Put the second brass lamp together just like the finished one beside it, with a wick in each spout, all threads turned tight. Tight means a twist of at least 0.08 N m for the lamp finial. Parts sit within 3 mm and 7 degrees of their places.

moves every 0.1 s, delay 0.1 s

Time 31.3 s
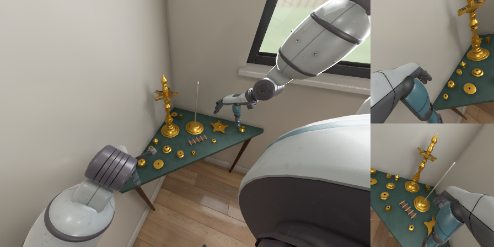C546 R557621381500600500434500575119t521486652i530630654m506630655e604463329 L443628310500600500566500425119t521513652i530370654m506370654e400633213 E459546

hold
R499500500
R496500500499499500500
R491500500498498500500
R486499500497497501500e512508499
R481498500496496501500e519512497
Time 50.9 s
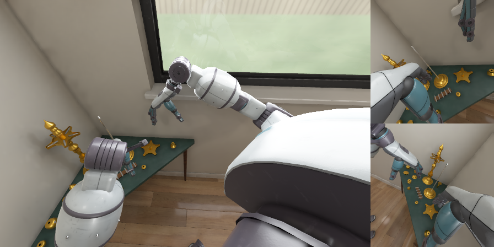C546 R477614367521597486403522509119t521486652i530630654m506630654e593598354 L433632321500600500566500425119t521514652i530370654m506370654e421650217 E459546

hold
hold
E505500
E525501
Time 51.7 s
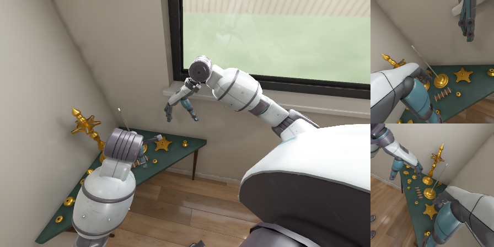C546 R504614369518597483406522527119t521486652i530630654m506630654e615598334 L452632332500600500551500414119t521514652i530370654m506370654e421649232 E470546

E621506
E599505
E564503
hold
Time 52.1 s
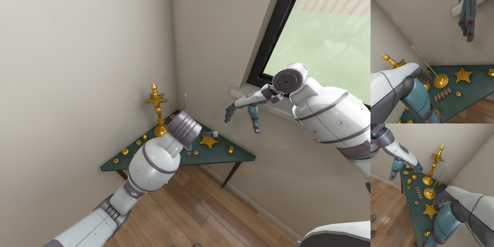C548 R572614350507597476432522570119t521486652i530630654m506630654e652598264 L508632343500600500502500400119t521514652i530370654m506370654e432649272 E499548

hold
hold
hold
hold
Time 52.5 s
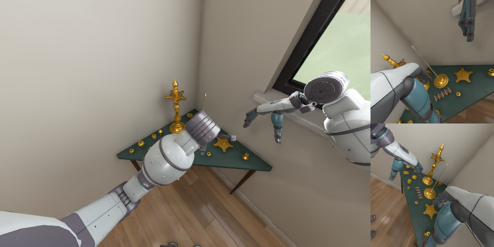C548 R585613341504597476440522577119t521486652i530630654m506630654e654598247 L521632342500600500490500400119t521514652i530370654m506370654e437649279 E506548

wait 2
Li499500500m500504500
Li497500500m500529496
Li494500499m501562475
Li493500499m502564452
Lm502542448
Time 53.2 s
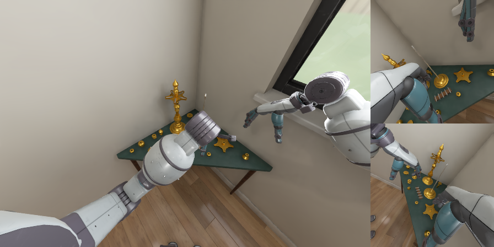C548 R585613341504597476440522577119t521486652i530630654m506630654e654598247 L521632342500600500490500400099t521514652i525371653m506417641e437649279 E506548

Lm502516467
Lm501505488
Lm500502493
Lm500501495
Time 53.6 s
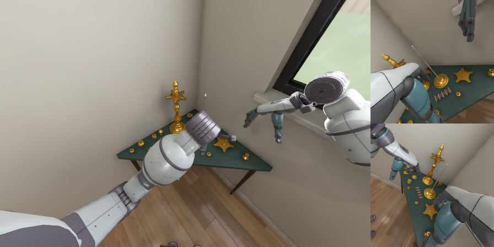C548 R585613341504597476440522577119t521486652i530630654m506630654e654598247 L521632342500600500490500400085t521514652i522371653m508445598e437649279 E506548

hold
hold
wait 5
L494506506500499498500t500497501i499510502e486498501
L487514512500498496500t500493501i499514502e476499495
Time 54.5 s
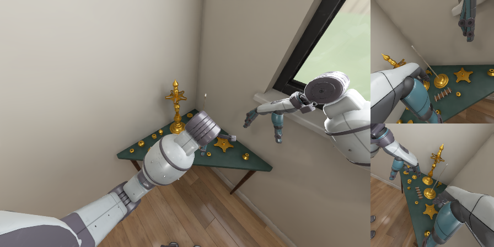C548 R585613341504597476440522577119t521486652i530630654m506630654e654598247 L521632342500600500490500400085t521514652i522371653m508446593e437649279 E506548

L476522519499497494500t500490501i500516501e469503484
L467528523499496493500t500489500i500512500
L461531525500496493500t500490500i500511500
L459531526501496492500t500490500i500510500
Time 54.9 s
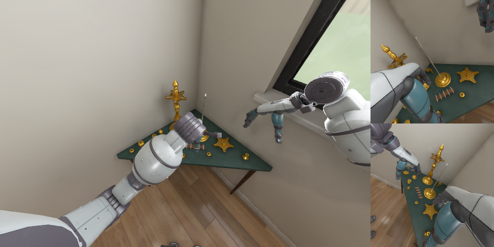C548 R585613341504597476440522577119t521486652i530630654m506630654e654598247 L512640349507600499495499400066t522503653i521388654m508446593e425649274 E506548

L458531526501497492500t500490500i500511500
L457530526501497492500t500489500i500505500
L456529525501497491500t500488500i500505500
L456529525501497491500t500488500i500505500e466494477
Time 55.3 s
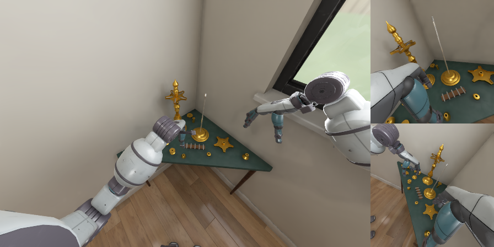C548 R585613341504597476440522577119t521486652i530630654m506630654e654598247 L495653360518598499499499400048t522491653i521400654m508446593e409650262 E506548

L456529525501498492500t500498500m500500499
L455529525501499492500t500492500i501513499m500500497
L455529525501499491500t499500500i500501500m500499500
L456530525501499491500t500499500i500500501m500500501
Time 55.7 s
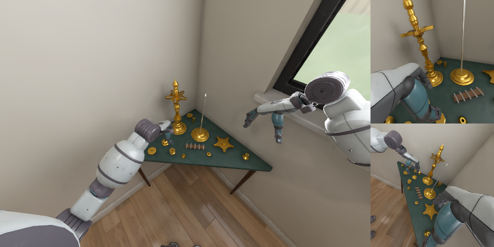C548 R585613341504597476440522577119t521486652i530630654m506630654e654598247 L477665370530595500502499400036t522482653i522407654m508446592e396646254 E506548

L459530524501499491500t500499500i499494501
L463530522501499491500t500499500
L476527515501499493500
L488521509501499495500
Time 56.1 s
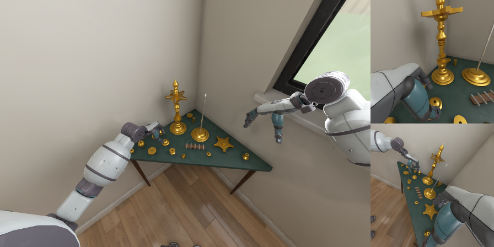C548 R585613341504597476440522577119t521486652i530630654m506630654e655598247 L460678380543590500502499400034t521480653i521405655m508446593e388643251 E506548

L497513504
hold
hold
hold
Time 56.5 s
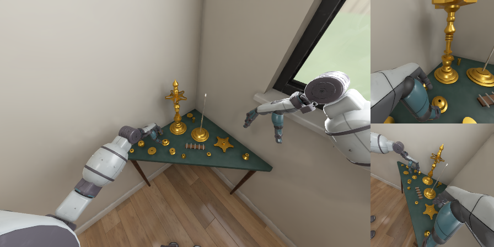C548 R585613341504597476440522577119t521486652i530630654m506630654e654598247 L457684383547588501503500400034t521480653i521405655m508446593e388643250 E506548

hold
L504508500
L508515500
L511521499
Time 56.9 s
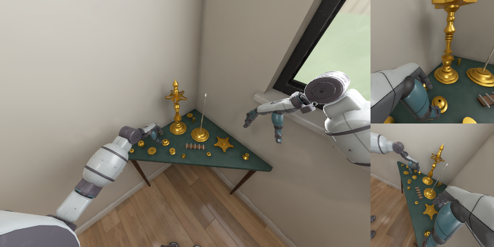C548 R585613341504597476440522577119t521486652i530630654m506630654e655598247 L458685383547588502503500400034t521480653i521405655m508446593e389643250 E506548

L511522500
L509518500
L505512500
hold
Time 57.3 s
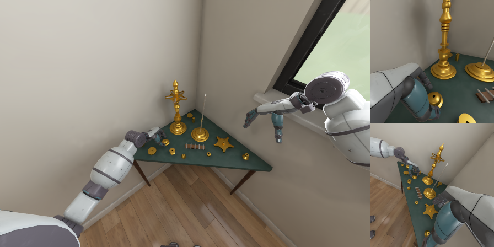C548 R585613341504597476440522577119t521486652i530630654m506630654e654598247 L462694383546589501503500400034t521480653i521405655m508446593e393646250 E506548

L501502500
hold
Lt500498500i500503500
Lt500495500i501507500
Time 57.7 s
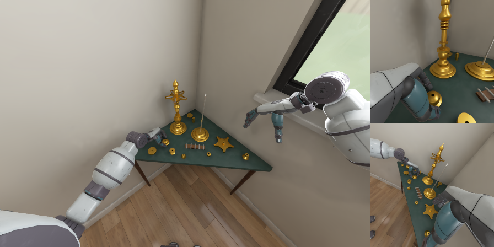C548 R585613341504597476440522577119t521486652i530630654m506630654e654598247 L463695383546589502503500400034t521480653i521405655m508446593e394646250 E506548

Lt500495500
Lt500495500i501507500
Lt500496500i501507500
Lt500496500i501507500
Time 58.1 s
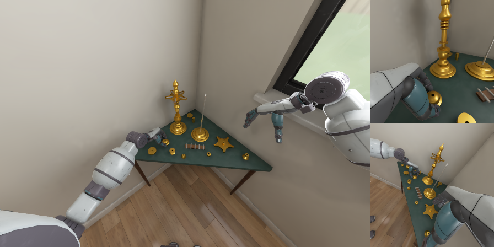C548 R585613341504597476440522577119t521486652i530630654m506630654e654598247 L463695383546589502503500400025t521474653i522412655m508446593e394646250 E506548

Lt500496500i500502500
Lt500499500i500503499
Lt500491498i501512497m500500498
Lt501481495i503522494m500501496
Lt502474493i504527492
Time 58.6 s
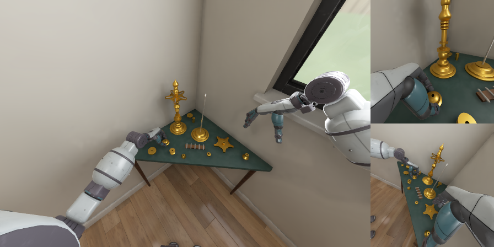C548 R585613341504597476440522577119t521486652i530630654m506630654e654598247 L463695383546589502503500400021t521472653i523416655m508446593e394646250 E506548

Lm500500496
Lt501481496i503520495m500500496
Lt502480496i504522494m500500496
Lt502477494i504524492m500500496
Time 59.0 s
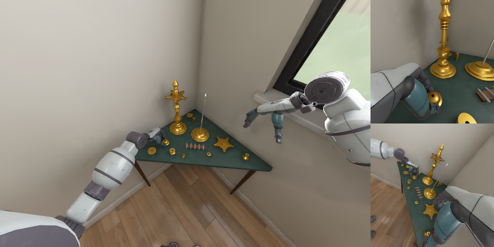C548 R585613341504597476440522577119t521486652i530630654m506630654e654598247 L463695383546589502503500400019t521471653i523417655m509446587e394646249 E506548

Lt501483496i502518495m500500496
L501497500t500489498i501513497m500500496
L501493499t501489498m500500496
L502487499500501500500t501486497i502515496m500499497
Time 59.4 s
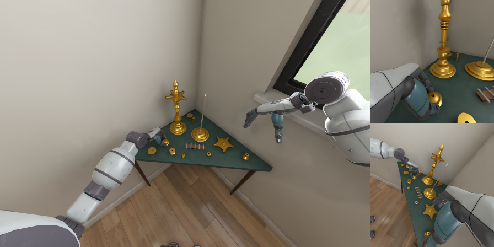C548 R585613341504597476440522577119t521486652i530630654m506630654e654598247 L463695383546589502503500400019t521471653i523417655m509446582e394646249 E506548

L504482499t502488498i502512497m500499498
L508479498500501500500t500498500i500502500m500498499
L511473498500502500500t500499500i500501500m500499501
L513469498499503500500t499507502i499492503m500501514
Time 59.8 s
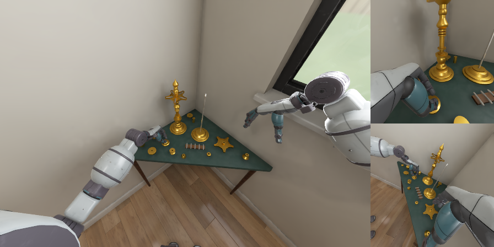C548 R585613341504597476440522577119t521486652i530630654m506630654e655598247 L465688382546589502502501400002t523460651i525430652m509445579e393646250 E506548

L509478499t499502502i499497502m500501514
L503492499500501500500t499499502i499498502
Lt499495500i500504500
Lt500493500i501505500
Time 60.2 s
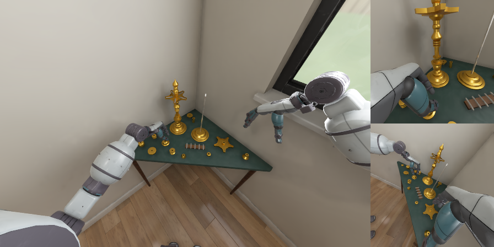C548 R585613341504597476440522577119t521486652i530630654m506630654e654598247 L468679382546589500500500400008t521463653i524425655m509446592e392645253 E506548

R500500500 L500500500t500494500i501505500
Li500505500
Lt500495500i500505500
Lt500499500i500502500
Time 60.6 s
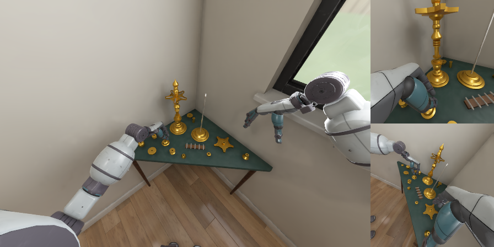C548 R585613341504597476440522577119t521486652i530630654m506630654e654598247 L468679381546589500499500400000t521456653i525430655m509446593e392645252 E506548

L496502500t500504500i499493500
L490505501500501500500t500508500i499488500
L482507502500502500500t500511500i498486500
L476508503500502500500t500511500i499488500
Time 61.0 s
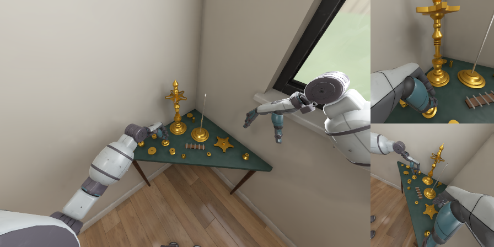C548 R585614341504597476440522577119t521486652i530630654m506630654e654598247 L466680382546589500499500400001t521458653i524427655m509446593e391644252 E506548

L478508503500502499500t500512500i499489500
L484507503t500512500i499489500
L492504502t500511500i498489500
L497502501
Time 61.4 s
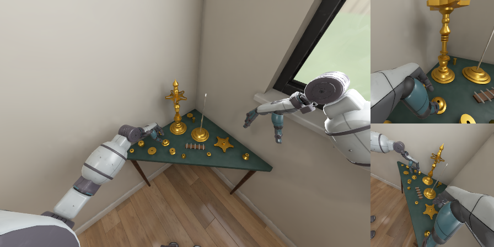C548 R585613341504597476440522577119t521486652i530630654m506630654e655598247 L458683383547588498496500400022t521472653i523412655m509446593e386641252 E506548

L499501500
hold
hold
hold
L504508499
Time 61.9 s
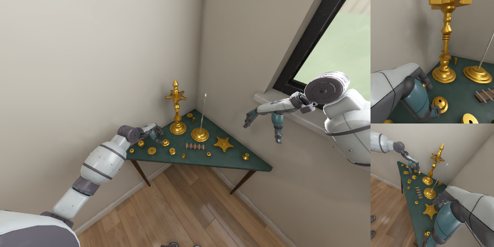C548 R585613341504597476440522577119t521486652i530630654m506630654e654598247 L457684383547588498496500400033t521479653i521405655m509446593e385641252 E506548

L508516498
L511522498
L512522499
L510519499
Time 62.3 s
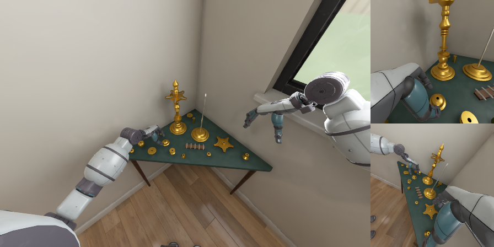C548 R585614341504597476440522577119t521486652i530630654m506630654e654598247 L460690382547588498496500400033t521479653i521405655m509446593e388643251 E506548

L506512500
L502505500
hold
L500500500
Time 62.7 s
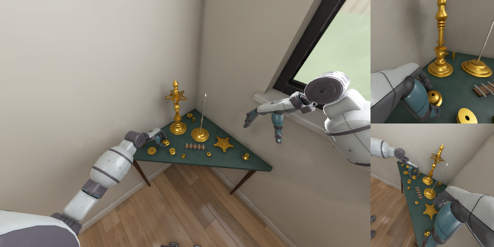C548 R585613341504597476440522577119t521486652i530630654m506630654e654598247 L462695382547588498496500400033t521479653i521405655m509446593e391645251 E506548

Lt500497500i500504500
Lt500493500i501507500
hold
Lt500495500i501507500
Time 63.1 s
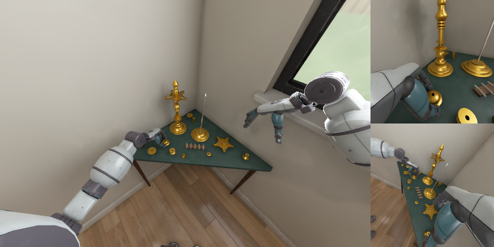C548 R585613341504597476440522577119t521486652i530630654m506630654e654598247 L462695382547588498496500400027t521475653i522409655m509446593e391645251 E506548

Lt500496500i501507500
Lt500496500i501507500
Lt500495500i500502500
Lt500495499i501507498
Lt501486497i502517496m500500497
Lt502477493i504526492m500501496
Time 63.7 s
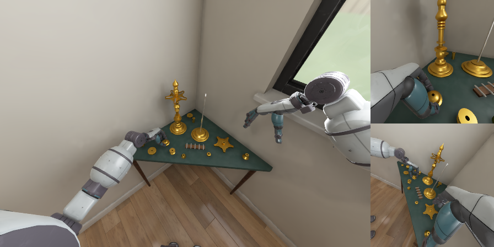C548 R585614341504597476440522577119t521486652i530630654m506630654e654598247 L462695382547588498496500400020t522471654i523414655m509446593e391645251 E506548

Lt502474492i504528491
Lt502474492i504528491m500500496
Lt501480495i503522494m500500496
Lt502479495i504523494m500500496
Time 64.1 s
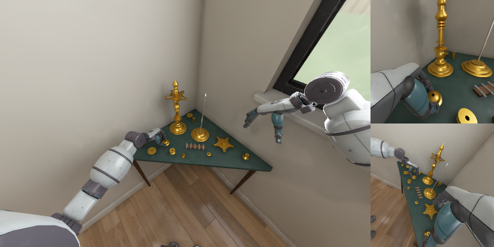C548 R585614341504597476440522577119t521486652i530630654m506630654e654598247 L463695382547588499496500400018t522470653i523416655m509446588e391645251 E506548

Lt502477494i504525493m500500496
Lt501483496i503519495m500500496
L500498500t501488498i502514497m500500496
L501495499m500500496
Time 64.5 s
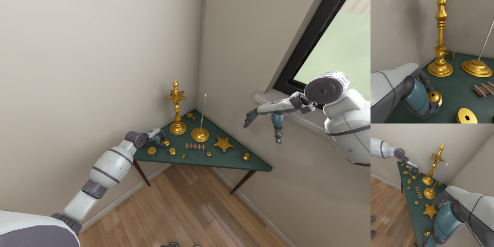C548 R585613341504597476440522577119t521486652i530630654m506630654e654598247 L462695382547588498496500400019t522470653i523416655m509446583e391645251 E506548

L501491499m500499497
L502487499
L503484498500501500500t501488497m500498499
L505482498t499499500i499501500m500499501
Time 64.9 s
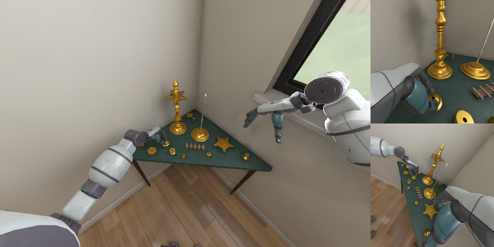C548 R585613341504597476440522577119t521486652i530630654m506630654e654598247 L463691382547588499496500400003t523460652i525428653m509445579e391644251 E506548

L507477498t499501501i499499501m500500502
L510474498t499507502i499493502m500501514
L509477498t499502502i499498502
L505488499t500498501i500500501
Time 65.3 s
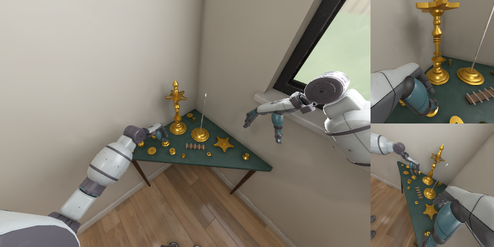C548 R585613341504597476440522577119t521486652i530630654m506630654e654598247 L466681381547588499496501400006t522462653i524425654m509446587e390644252 E506548

L501497499499501500500t500495500
Lt500494500i501505500
Lt500495500
L500500500t500496500i501504500
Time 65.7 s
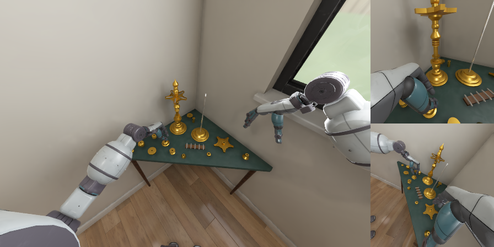C548 R585613341504597476440522577119t521486652i530630654m506630654e654598247 L467679380547588497495500400001t522458653i524427655m509445593e390643253 E506548

Lt500495500i501505500
Lt499496500i500505500
Lt500501500i500502500
L496502501t500506500i499493500
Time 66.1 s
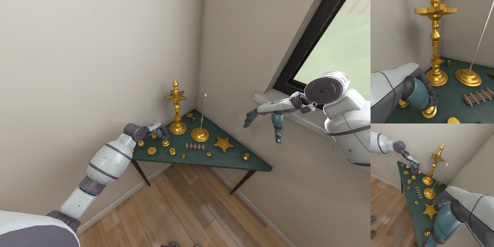C548 R585613341504597476440522577119t521486652i530630654m506630654e654598247 L467679380547588497495500400000t521453653i525433655m509445593e390643253 E506548

L491504501500502500500t500510500i498488500
L484507502t500511500i498486500
L479509504500502500500t500511500i498488500
L481509504500502500500t500511500i499489500
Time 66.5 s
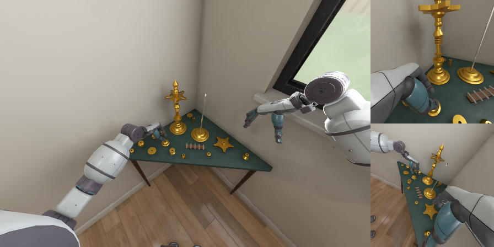C548 R585613341504597476440522577119t521486652i530630654m506630654e654598247 L462681381547588496493500400010t521463653i523421655m509445593e387642253 E506548

L487507503t500512500i499489500
L493505501t500511500i499489500
hold
hold
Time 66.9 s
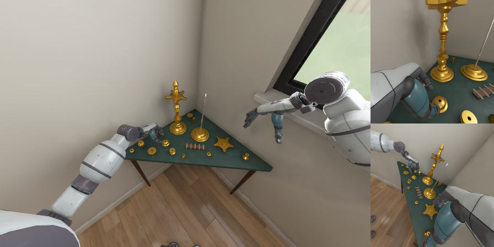C548 R585613341504597476440522577119t521486652i530630654m506630654e654598247 L457684382546588496491500400030t521477653i522407655m509445593e384640253 E506548

L500500500
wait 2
L504507500500501500500
L508515499
L511521499500501500500
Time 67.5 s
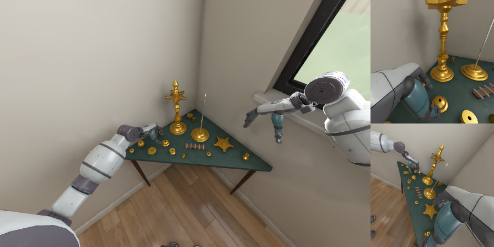C548 R585613341504597476440522577119t521486652i530630654m506630654e654598247 L458685382546588495491500400033t521479653i522405655m509445593e384640253 E506548

L511521499501501500500
L509517500
L506512499
L503505500
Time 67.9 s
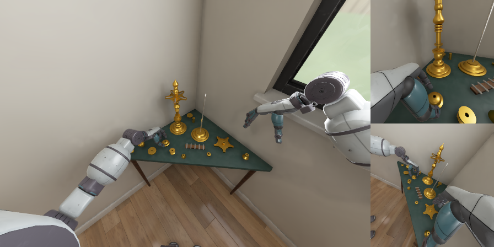C548 R585613341504597476440522577119t521486652i530630654m506630654e654598247 L462693382547588495489500401033t521479653i522405655m509445593e388642253 E506548

hold
hold
Lt500497500i500503500
Lt500494500i500507500
Lt500494500
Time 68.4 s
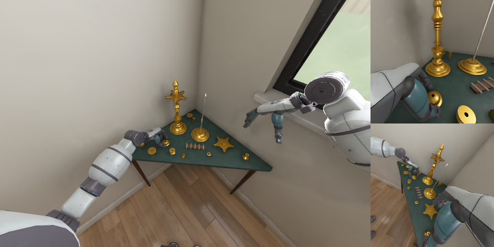C548 R585613341504597476440522577119t521486652i530630654m506630654e654598247 L463695382546588495489500401031t521477653i522406655m509445593e389643253 E506548

Lt500495500i501507500
Lt500496500i501507500
Lt500496500i501507500
Lt500500499i501507500
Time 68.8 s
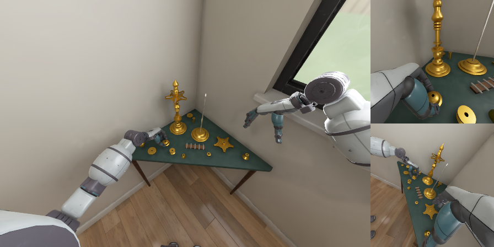C548 R585613341504597476440522577119t521486652i530630654m506630654e654598247 L463695382546588495489500401021t521472653i523415655m509445593e389643253 E506548

Lt500492498i501510497m500501499
Lt502482496i503518495m500501496
Lt503473493i504524492
Lm500500496
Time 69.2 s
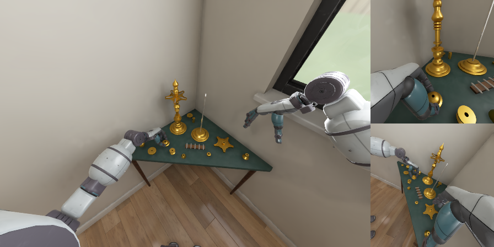C548 R585614341504597476440522577119t521486652i530630654m506630654e654598247 L463695382546588495489500401019t521471653i523418655m509446591e389643253 E506548

Lt502473493i503525492m500500496
Lm500500496
Li504525492m500500496
hold
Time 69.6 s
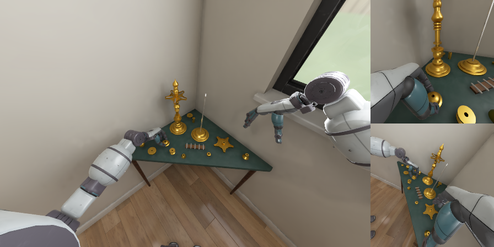C548 R585613341504597476440522577119t521486652i530630654m506630654e654598247 L463695382546588496489501401018t521470653i523418655m509446586e389643253 E506548

Lt503473493m500500496
L500499500
L501498500m500500496
L501495500
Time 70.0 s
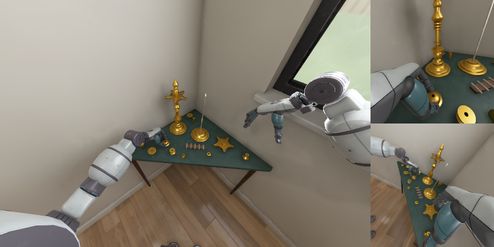C548 R585614341504597476440522577119t521486652i530630654m506630654e654598247 L463695382546588495490500401017t521470653i524418655m509446581e389643253 E506548

L502491500m500499498
L502488499
L503486499
L503484499
